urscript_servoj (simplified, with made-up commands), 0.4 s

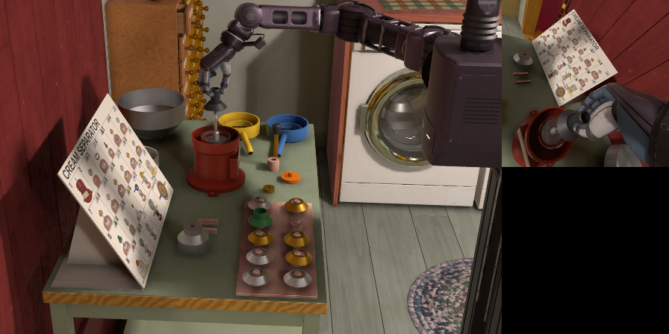R joints 89 62 -85 72 102 -59 -23, 581 -344 242, 0 0 -100, 86 51 0, 18, tips 13 23 104, 20 53 105, 5 54 105, -9 36 47, -18 35 43. Torso joints 644. Base. Camera 418 1341 892, 4 -89 -45, -100 -5 2
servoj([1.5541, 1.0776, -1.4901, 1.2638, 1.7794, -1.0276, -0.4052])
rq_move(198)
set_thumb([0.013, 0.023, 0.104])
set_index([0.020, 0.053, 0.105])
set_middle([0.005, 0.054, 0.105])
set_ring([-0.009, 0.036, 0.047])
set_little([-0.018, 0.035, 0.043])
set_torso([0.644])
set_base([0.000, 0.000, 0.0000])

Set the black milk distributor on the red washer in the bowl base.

servoj([1.4153, 1.0720, -1.4882, 1.2575, 1.7764, -0.8971, -0.4464])
rq_move(246)
set_thumb([0.013, 0.030, 0.103])
set_index([0.020, 0.050, 0.104])
set_middle([0.005, 0.049, 0.103])
set_ring([-0.009, 0.037, 0.047])
